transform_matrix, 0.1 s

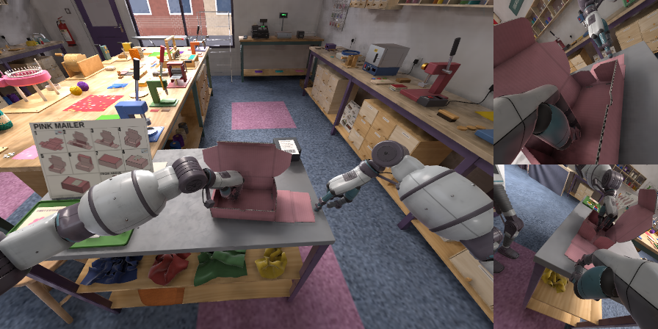R 616 -346 19, -1 -9 -100, 6 99 -9, 0, tips 45 95 117, 40 136 150, 7 50 81. L 651 50 23, 13 -6 -99, -61 78 -13, 0, tips 19 -53 151, 25 -65 155, 9 -56 79. Base. Head 0 42. Camera 191 0 605, 75 0 -67, 0 -100 0
right matrix: -0.998 0.056 -0.013 0.616 0.057 0.994 -0.091 -0.346 0.008 -0.091 -0.996 0.019; gripper: 0.000; thumb: 0.045 0.095 0.117; index: 0.040 0.136 0.150; middle: 0.007 0.050 0.081
left matrix: -0.780 -0.611 0.131 0.651 -0.622 0.781 -0.060 0.050 -0.065 -0.128 -0.990 0.023; gripper: 0.000; thumb: 0.019 -0.053 0.151; index: 0.025 -0.065 0.155; middle: 0.009 -0.056 0.079
base: 0.000 0.000 0.000
head: 0.000 0.733

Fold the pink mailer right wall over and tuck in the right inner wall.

right matrix: -0.998 0.056 -0.017 0.620 0.058 0.990 -0.132 -0.338 0.009 -0.132 -0.991 0.018; thumb: 0.045 0.096 0.117
left matrix: -0.780 -0.613 0.125 0.654 -0.623 0.780 -0.063 0.050 -0.059 -0.126 -0.990 -0.001; thumb: 0.026 -0.082 0.138; index: 0.031 -0.032 0.139
